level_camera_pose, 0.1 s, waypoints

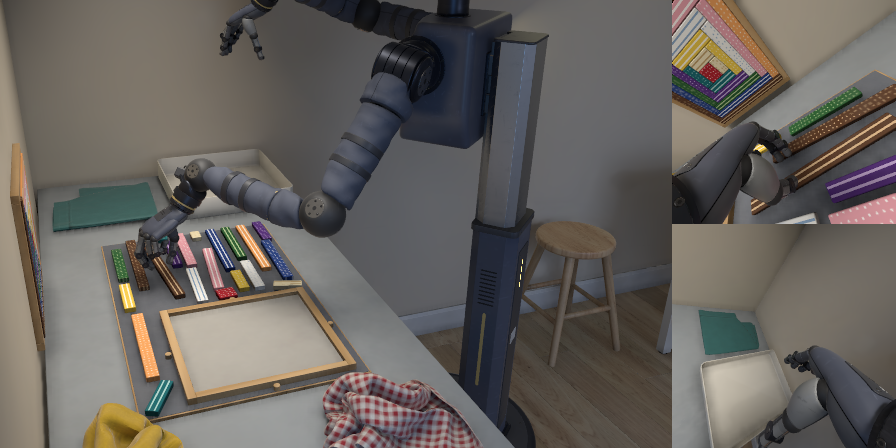R -243 373 1952, 0 100 0, -88 0 47, 96, tips 15 -12 123, 21 106 124, 4 106 125, -13 107 122, -28 104 102. L -388 750 1483, 0 100 0, 89 0 46, 27, tips 15 -26 124, 23 -68 125, 6 -68 125, -10 -40 67, -22 -39 59. Base. Camera 804, 1 40 91, 100 -1 0
R439593738500600500412500547096t500500500i500500500m500500500r500500500l500500500 L403688621500600500589500546027t500500500i500500500m500500500r500500500l500500500 B500500500

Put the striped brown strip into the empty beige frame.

L403689623500600500589500545027
